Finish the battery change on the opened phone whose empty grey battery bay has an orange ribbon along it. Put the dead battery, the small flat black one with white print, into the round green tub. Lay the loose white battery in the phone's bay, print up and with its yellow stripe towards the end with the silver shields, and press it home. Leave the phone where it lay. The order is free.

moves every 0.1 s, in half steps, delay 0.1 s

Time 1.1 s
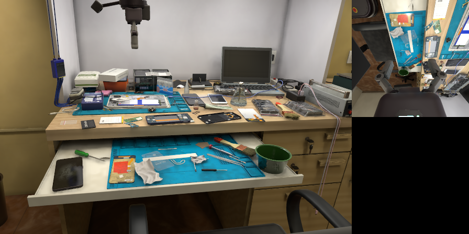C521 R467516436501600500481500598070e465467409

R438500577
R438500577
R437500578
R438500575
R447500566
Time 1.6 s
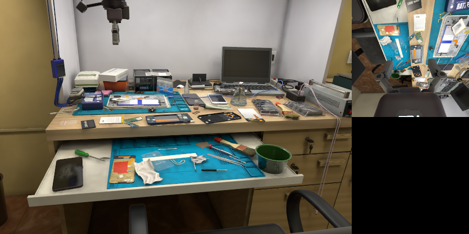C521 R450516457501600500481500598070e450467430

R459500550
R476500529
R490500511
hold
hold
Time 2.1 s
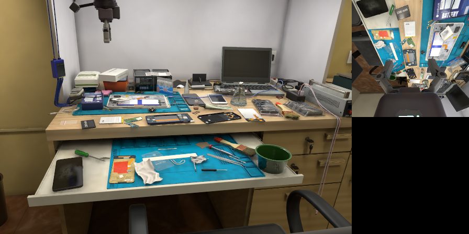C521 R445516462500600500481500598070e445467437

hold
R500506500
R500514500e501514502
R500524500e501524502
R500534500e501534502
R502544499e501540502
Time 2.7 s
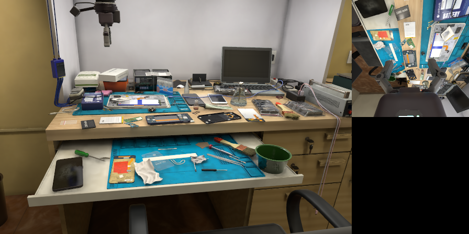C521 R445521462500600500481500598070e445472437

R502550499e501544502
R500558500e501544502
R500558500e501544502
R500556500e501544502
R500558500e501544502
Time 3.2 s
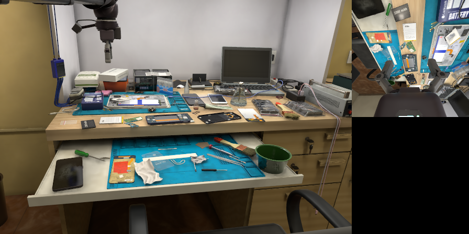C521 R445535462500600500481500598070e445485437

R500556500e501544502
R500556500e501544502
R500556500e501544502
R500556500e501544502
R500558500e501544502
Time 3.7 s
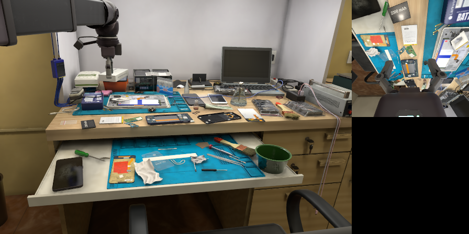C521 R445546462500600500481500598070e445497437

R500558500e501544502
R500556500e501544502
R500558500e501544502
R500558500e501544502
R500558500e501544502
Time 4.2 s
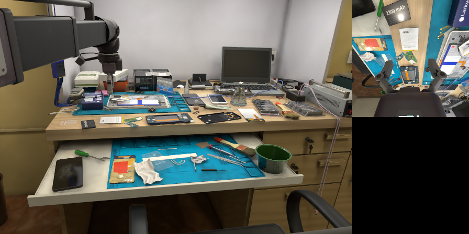C521 R445559462500600500481500598070e445510437

R500556500e501544502
R502556499e501544502
R502556499e501544502
R500554500e501544502
R500546500e501544502
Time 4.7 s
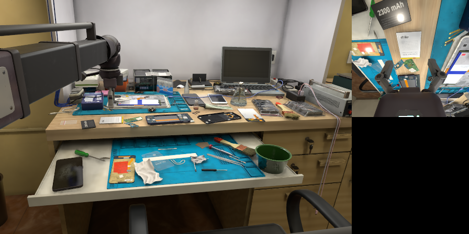C521 R445573462500600500481500598070e445522437

R500534500e501534502
R500518500e501518502
R500504500
hold
hold
hold
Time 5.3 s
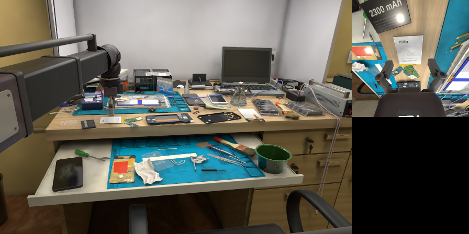C521 R445576462500600500481500598070e445527437

hold
hold
hold
R499500498498502501500
R497500495
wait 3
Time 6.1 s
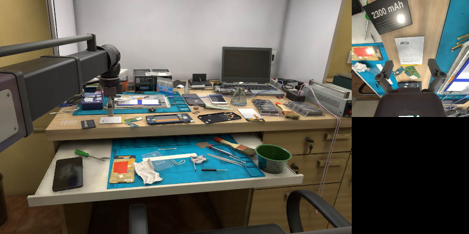C521 R445576462500600500482500598070e445527437

R500502500
R500510500e500512500
R500526500e500526500
R500536500e500536500
R500534500e500534500
R500522500e500522500
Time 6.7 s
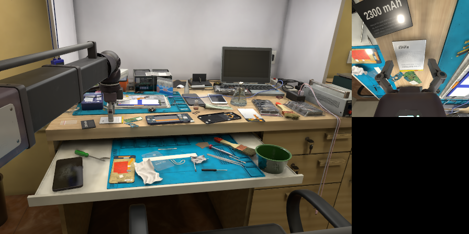C521 R445583462500600500482500598070e445534437

hold
hold
hold
R500500500500500500488
hold
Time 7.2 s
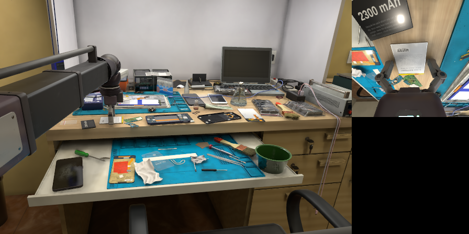C521 R445584462500600500482500598070e445535437

hold
hold
hold
R500504500498500501492
hold
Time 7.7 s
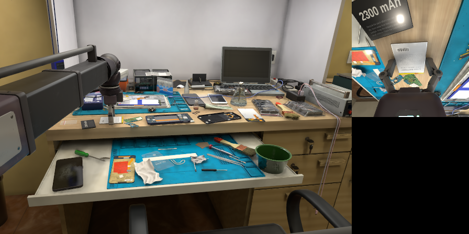C521 R445583462500600500482500598061e445535437

hold
R500504500498500501504
hold
hold
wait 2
R500498500
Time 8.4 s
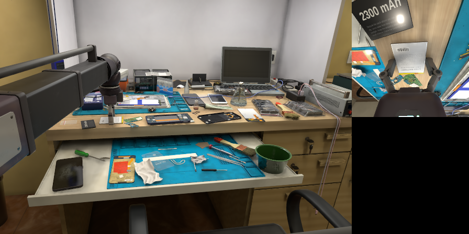C521 R445583462500600500482500598061e445535437

R500486500e500482500
R500468500e500466500
R500456500e501458502
R500460500e500460500
R500474500e500474500
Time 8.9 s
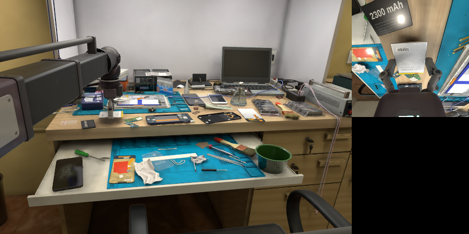C521 R445576462499600499482501598060e445527437

hold
hold
hold
hold
R530500504
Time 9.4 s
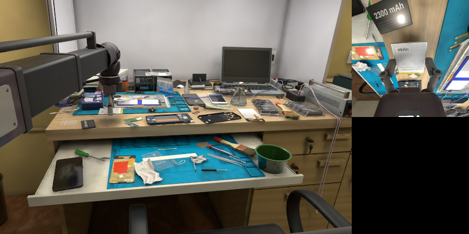C521 R445575462500600499481500598060e445526437

R561500507500498500500
R586500509500496500500
R601500509
R609500512502496499500
R609500512502496499500
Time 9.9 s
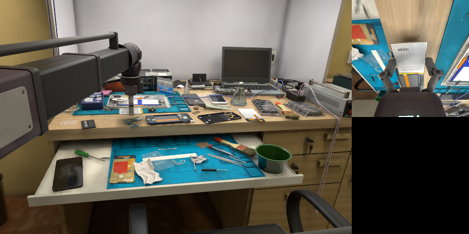C521 R471575464499600500478500598060e466526439

R609500512501496497500
R604500511499496498500
R586500509500496500500
R560500505
R531498501
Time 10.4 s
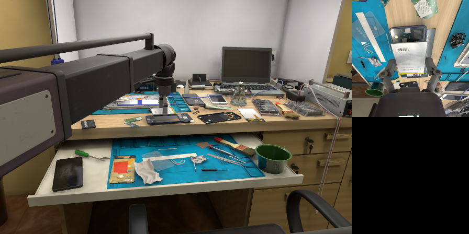C521 R493575467500600500476500597060e487526442

hold
R500500500
hold
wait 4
R498500501
R496500502
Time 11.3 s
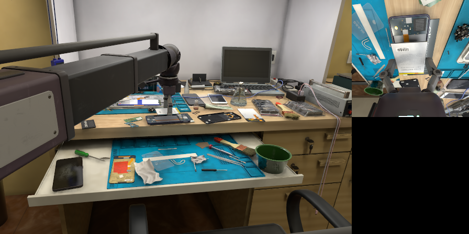C521 R494575467500600500476500597060e488526442

hold
hold
hold
R500504500
R500516500e500516500
R500528500e500530500
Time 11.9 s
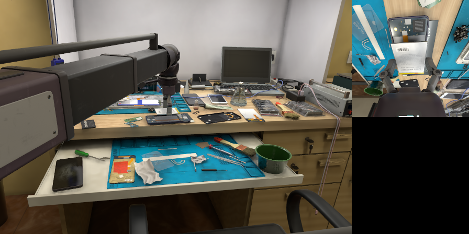C521 R493575467500600500476500597060e488527442

R500532500e500532500
R500522500e500522500
hold
hold
hold
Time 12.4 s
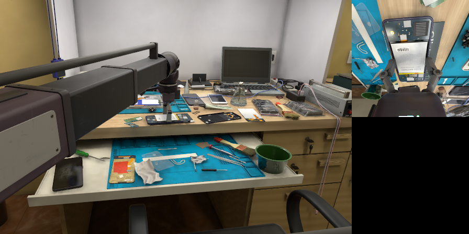C521 R493581467500600500476500597060e488532443

hold
R500500500500500500510
R500500500500500500505
hold
hold
hold
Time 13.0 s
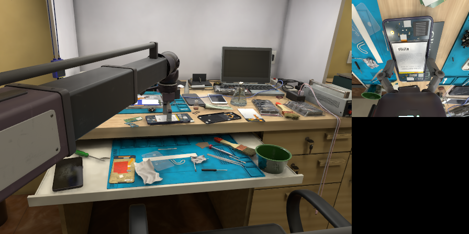C521 R493581467500600500476500597066e488532443

hold
R502496499
R502488499e500488500
R500482500e500482500
R500484500e498484501
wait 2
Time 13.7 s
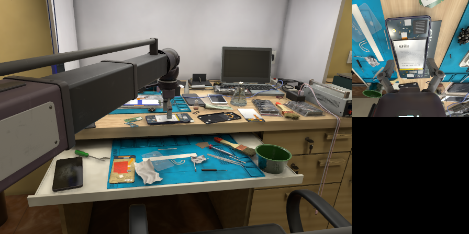C521 R494577467500600500476500597066e488529442

hold
R500500500500500500460
R500500500500500500460
R500500500500500500460
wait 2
R500500500500500500460
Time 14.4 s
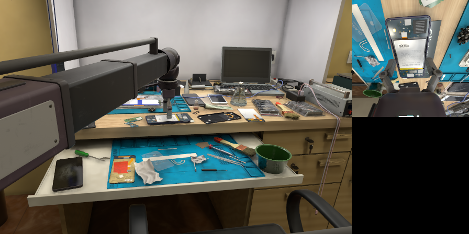C521 R494578467500600500476500597051e488529442

R500500500500500500460
R500500500500500500462
hold
hold
hold
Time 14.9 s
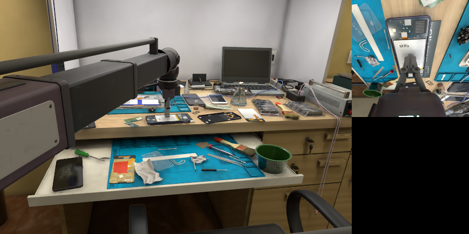C521 R494578467500600500476500597000e488529442

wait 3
R500502500
R500510500e500510500
R500514500e500516500
R500512500e500512500
hold
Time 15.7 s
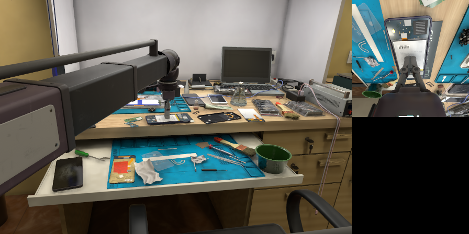C521 R493579467500600501476500597000e488531443

hold
R502506504
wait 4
R502502504
R502492504e499486498
R502474504e500470500
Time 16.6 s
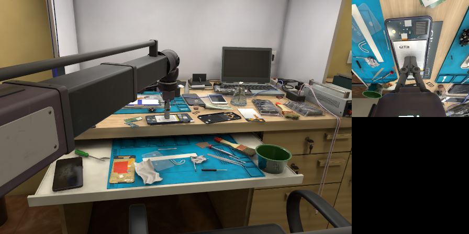C521 R494579467500600500476500597000e488530443

R500460500e500460500
R499462498e500464500
R501480502e500480500
hold
hold
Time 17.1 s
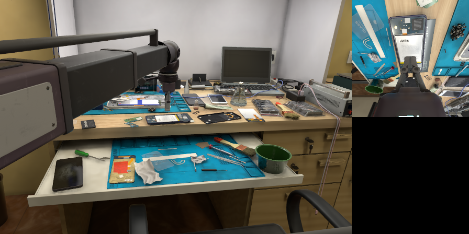C521 R494572467500600500476500597000e488523443

R475500494500516500540
R448500487500532500540
R422500479500546500540
R408500476500556500540
R401500475500560500540
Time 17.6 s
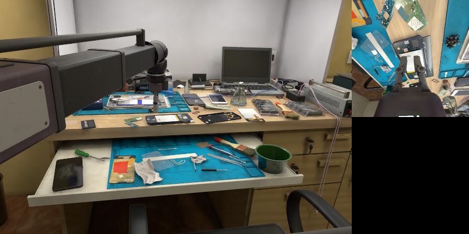C521 R475572463500600500514500599034e474523439

R401498475500562500531
R401498477500562500500
R401500477500562500500
R401500475500562500500
R402500475501560502500
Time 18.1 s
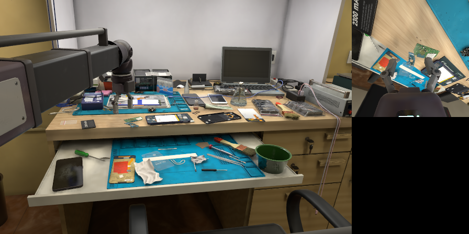C521 R451572457501600500562499579058e450523432

R401500475501560502500
R406500477500560500500
R424500482500550500500
R446500488501534502500
R471500494501518502500
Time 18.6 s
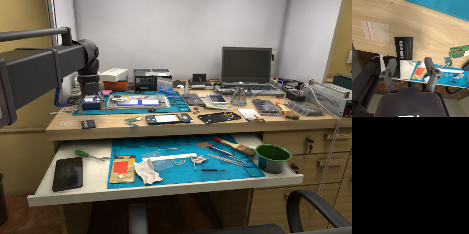C521 R428572451500600501591499540058e430523426

R492500497
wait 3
R500500500
hold
hold
R500504500
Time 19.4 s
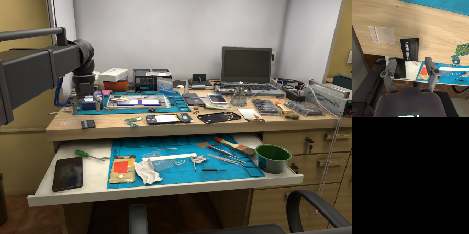C521 R427572451500600501592500539058e429523426

R500518500e501518502
R500534500e501534502
R500544500e501542502
R500544500e501544502
R500532500e501532502
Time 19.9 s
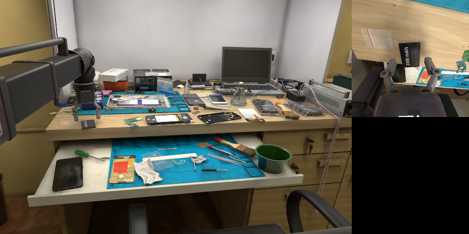C521 R427582451500600501592500540058e429532426

R500514500e501514502
hold
hold
R500500500500500500482
hold
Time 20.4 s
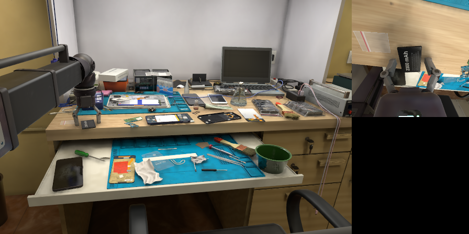C521 R427583451500600501592500540053e429534426

hold
R503500501
hold
R503504503500500500493
hold
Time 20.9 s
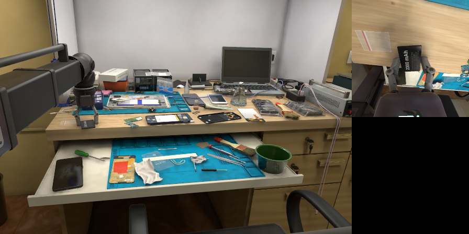C521 R427582451500600501592500540044e429533426

hold
R503500501
R503486501e500482500
R503468501e501466502
R500454500e501458502
R500460500e499460503
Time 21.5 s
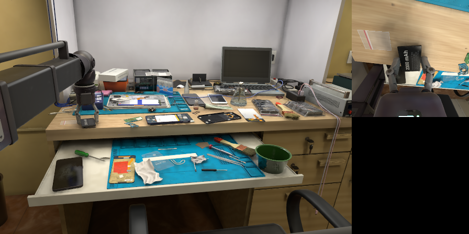C521 R427578451500600501592500539043e429528426

R501476502e499476503
hold
hold
hold
hold
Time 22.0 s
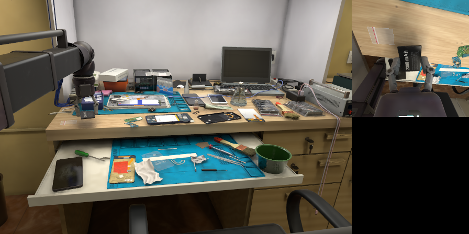C521 R427573451500600501592500540043e429525426

R526500495
R557500489
R584498486
R596500484
R604500483
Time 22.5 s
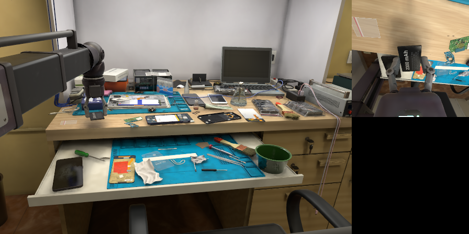C521 R441573449500600501592500539043e444524423

R606500482
R606498482
R606498482
R604500483
R603500484
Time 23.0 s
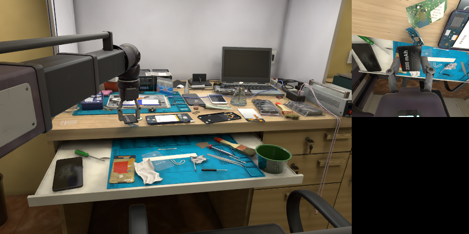C521 R472573443500600501592500540043e469524419

R604500483
R604500483
R604500481
R604500483
R604500483
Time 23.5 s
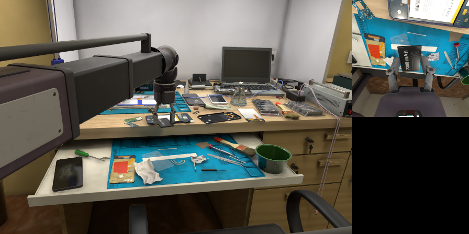C521 R501573439500600501592500539043e494525415

R604500483
R604500481
R604500483
R603500484
R604500483
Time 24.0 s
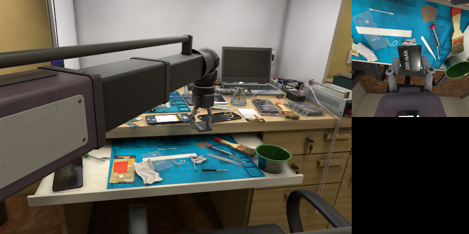C521 R530573434500600501592500540043e519525411

R604500483
R604500483
R604500483
R604500483497500499500
R602500482
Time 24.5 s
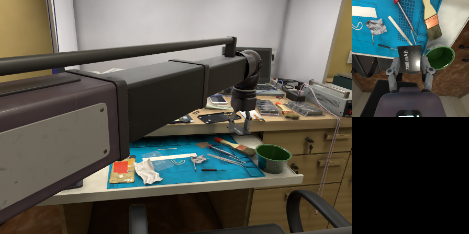C521 R556573429500600500592500540043e545525408

R600500483
R582500486
R559500490
R531498495
hold
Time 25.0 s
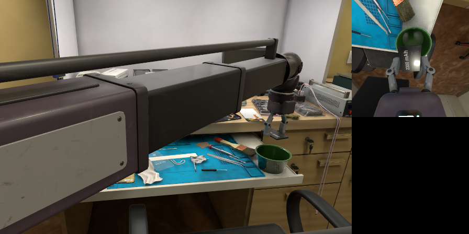C521 R578573426500600499592500539043e563524406

hold
hold
hold
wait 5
R498500505502500499500
R498500510503500501500
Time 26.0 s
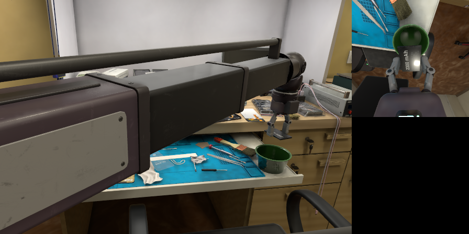C521 R577573427500600500592500539043e563524406

hold
hold
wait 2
R500502500
R500510500e498510501
R500524500e498524501
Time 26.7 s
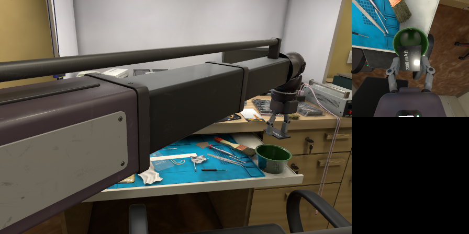C521 R577574427500600500592500539043e563525407

R500538500e500536500
R500550500e500544500
R500556500e500544500
R500556500e500544500
R500556500e500544500
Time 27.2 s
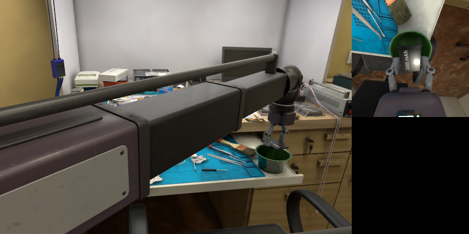C521 R577586427500600500592500539043e563537407

R500556500e500544500
R500550500e500544500
R500538500e500540500
R500520500e500520500
hold
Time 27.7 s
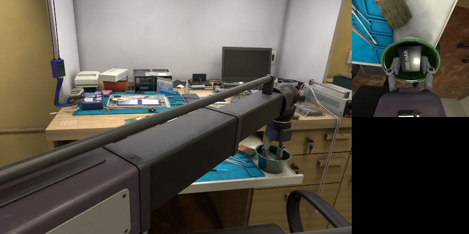C521 R577596427500600500592500539043e563547407

hold
hold
hold
R500500500500500500510
R500500500500500500506
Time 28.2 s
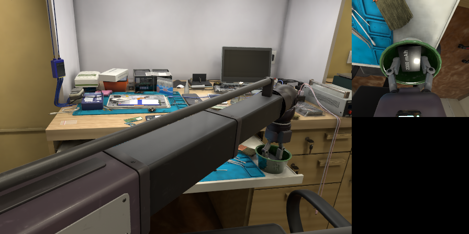C521 R577596427500600500592500539048e563547407

hold
hold
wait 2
R500496500
R500486500e500486500
R500470500e500470500
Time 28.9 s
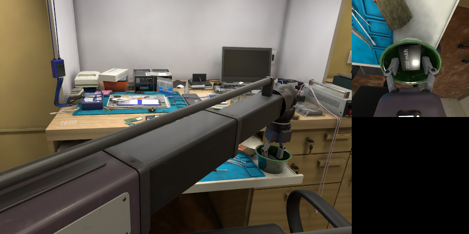C521 R577594427500600500592500539049e563546407

R500454500e500460500
R500444500e500456500
R500444500e500456500
R500444500e500456500
R500442500e500456500
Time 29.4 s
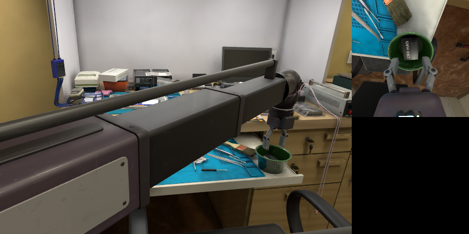C521 R577581427500600500592500539049e563534407

R500446500e500456500
R500458500e500458500
R500476500e500476500
hold
hold
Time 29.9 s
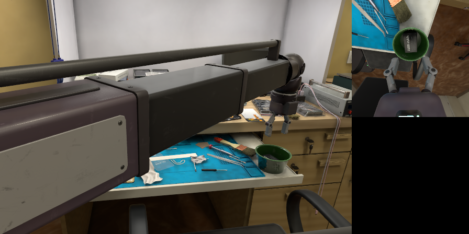C521 R577574427500600500592500539049e563525407

hold
hold
hold
hold
hold
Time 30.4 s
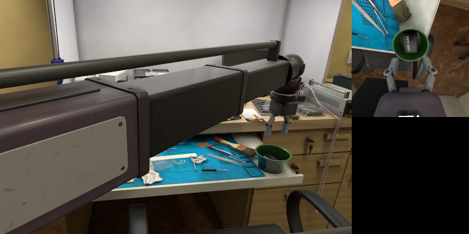C521 R577574427500600500592500539049e563526407

hold
hold
hold
hold
hold
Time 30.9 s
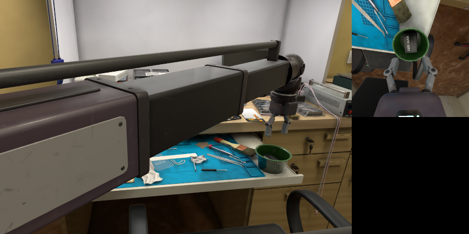C521 R577574427500600500592500539049e563526407

done
